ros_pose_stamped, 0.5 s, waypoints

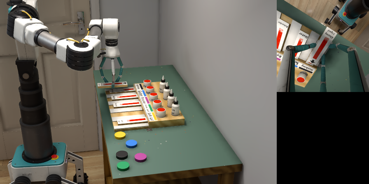R 434 -130 60, -2 0 -100, -8 100 0, 44, tips 0 -32 199, 22 15 199, -22 14 199. Base. Camera 410 -1889 842, 8 90 -43, 100 -9 -1
pose: {position: {x: 0.4345, y: -0.1304, z: 0.0600}, orientation: {x: 0.040, y: -0.999, z: -0.002, w: 0.011}}
gripper: {position: 0.0437}
thumb: {thumb_x: 0.0000, thumb_y: -0.0324, thumb_z: 0.1994}
index: {index_x: 0.0218, index_y: 0.0149, index_z: 0.1989}
middle: {middle_x: -0.0215, middle_y: 0.0144, middle_z: 0.1985}
base: {forward: 0.0000, left: 0.0000, turn_left: 0.000}

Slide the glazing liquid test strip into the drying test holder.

pose: {position: {x: 0.4523, y: -0.2626, z: 0.0600}, orientation: {x: 0.040, y: -0.999, z: 0.002, w: 0.002}}
gripper: {position: 0.0285}
thumb: {thumb_x: 0.0000, thumb_y: -0.0188, thumb_z: 0.1967}
index: {index_x: 0.0180, index_y: 0.0025, index_z: 0.1967}
middle: {middle_x: -0.0187, middle_y: 0.0042, middle_z: 0.1965}
base: {forward: 0.0000, left: 0.0005, turn_left: 0.000}
